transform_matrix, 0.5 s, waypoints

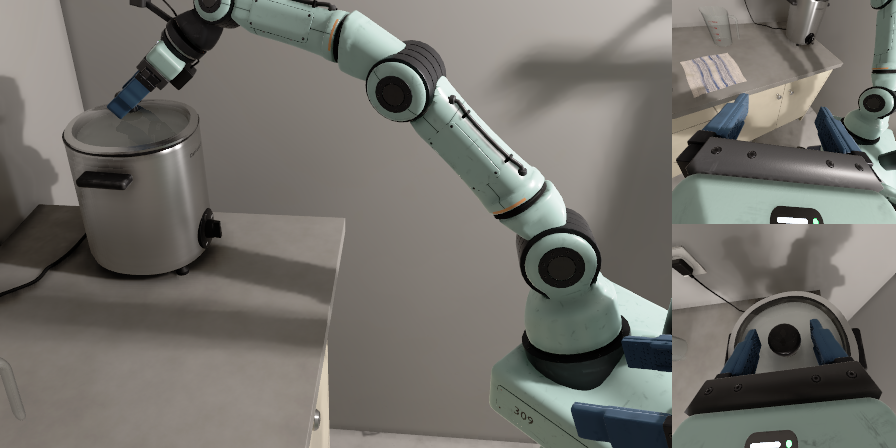R 329 -752 288, 57 -49 -66, -66 -75 0, 70. L 277 82 272, 16 -88 -44, -99 -17 -1, 94. Camera 715 254 692, -53 -66 -53, -77 63 -1
right matrix: 0.497 -0.656 0.568 0.329 -0.433 -0.755 -0.493 -0.752 0.752 -0.001 -0.660 0.288; gripper: 0.070
left matrix: 0.065 -0.985 0.159 0.277 -0.433 -0.171 -0.885 0.082 0.899 -0.011 -0.438 0.272; gripper: 0.094

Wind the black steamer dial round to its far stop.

right matrix: 0.497 -0.656 0.568 0.314 -0.434 -0.755 -0.491 -0.738 0.751 -0.002 -0.660 0.310
left matrix: 0.063 -0.985 0.159 0.277 -0.433 -0.171 -0.885 0.082 0.899 -0.014 -0.438 0.272
